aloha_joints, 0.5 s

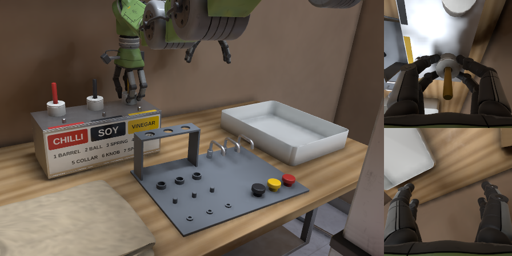R joints 3 71 14 5 145 110 74, 719 -233 257, 0 0 -100, 39 92 0, 126, tips 18 -74 147, 18 74 147, -18 74 147, -18 -74 147. L joints -10 49 13 35 41 -120 -124, 677 97 171, 0 0 -100, 99 10 0, 29, tips 18 23 146, 18 -22 146, -18 -23 146, -18 22 146. Torso joints 811. Base. Camera -247 536 501, 74 -55 -39, -57 -82 6
[-0.167, 0.863, 0.224, 0.614, 0.716, -2.097, -2.158, 0.23, 0.018, 0.023, 0.146, 0.018, -0.022, 0.146, -0.018, -0.023, 0.146, -0.018, 0.022, 0.146, 0.057, 1.242, 0.250, 0.085, 2.526, 1.917, 1.292, 1.00, 0.018, -0.074, 0.147, 0.018, 0.074, 0.147, -0.018, 0.074, 0.147, -0.018, -0.074, 0.147, 0.811, 0.000, 0.000, 0.000]

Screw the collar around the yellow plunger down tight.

[-0.168, 0.883, 0.175, 0.647, 0.719, -2.108, -2.704, 0.26, 0.019, 0.025, 0.146, 0.018, -0.024, 0.146, -0.018, -0.024, 0.146, -0.018, 0.024, 0.146, 0.057, 1.243, 0.248, 0.086, 2.526, 1.917, 1.292, 1.00, 0.018, -0.074, 0.147, 0.018, 0.074, 0.147, -0.018, 0.074, 0.147, -0.018, -0.074, 0.147, 0.811, 0.000, 0.000, 0.000]
